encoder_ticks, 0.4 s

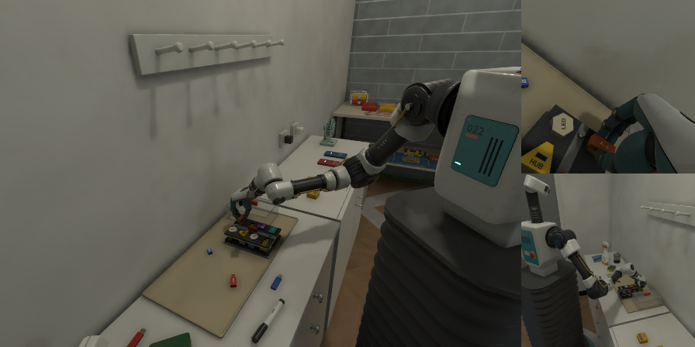R joints -4 37 95 5 -64 53, 420 -505 897, 3 -5 -100, 74 -68 5, 11, tips 15 34 124, 24 60 126, 6 61 125, -10 43 56, -22 42 50. Torso joints 456. Base. Camera 558 311 1487, -23 -86 -45, -96 27 -3
2001,2463,3128,2102,1325,2650,11,15,34,124,24,60,126,6,61,125,-10,43,56,-22,42,50,456,0,0,2048

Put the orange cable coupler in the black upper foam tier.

2007,2465,3113,2124,1331,2642,0,16,48,119,23,53,123,5,53,121,-10,43,56,-22,42,50,456,0,0,2048
